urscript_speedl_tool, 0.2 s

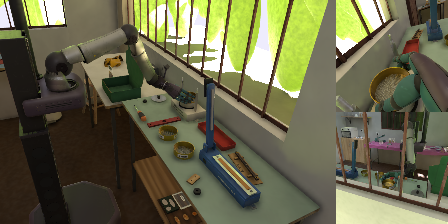R 144 687 1406, 81 53 26, 38 -15 -91, 96, tips 18 -9 124, 22 112 122, 3 101 123, -13 97 122, -28 111 97. Base. Camera 803, 2 50 87, 100 -3 0

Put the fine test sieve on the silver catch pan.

speedl(in_tool([-0.004, -0.002, 0.002, 0.00, 0.00, 0.00]), a=5)
rq_move(28)
set_thumb([0.000, 0.000, 0.000])
set_index([0.000, 0.000, 0.000])
set_middle([0.000, 0.000, 0.000])
set_ring([0.000, 0.000, 0.000])
set_little([0.000, 0.000, 0.000])
set_base([0.000, 0.000, 0.00])
